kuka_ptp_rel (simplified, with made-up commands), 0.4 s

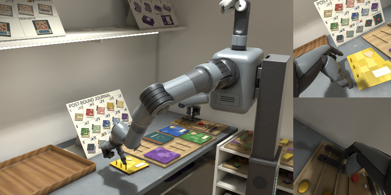R joints 8 43 -12 67 8 -86 114, 442 -622 36, 0 -4 -100, -35 -94 4, 7, tips 17 30 124, 25 63 124, 6 44 75, -13 40 66. L joints 45 74 -92 103 14 -11 90, 522 225 72, -8 -28 -96, -97 23 2, 64, tips 17 8 123, 29 -101 125, 6 -44 75, -13 -40 67. Torso joints 777. Base. Camera -268 1542 806, 42 -87 -27, -90 -44 3

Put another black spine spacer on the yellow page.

R: PTP_REL {A1 0.75, A2 -0.50, A3 -0.59, A4 -2.06, A5 -0.17, A6 1.31, A7 0.16}
R: SET_thumb({thumb_x -0.3, thumb_y 1.2, thumb_z -0.1})
L: PTP_REL {A1 0.23, A2 -0.13, A3 -0.19, A4 -0.04, A5 0.17, A6 -0.11, A7 -0.04}
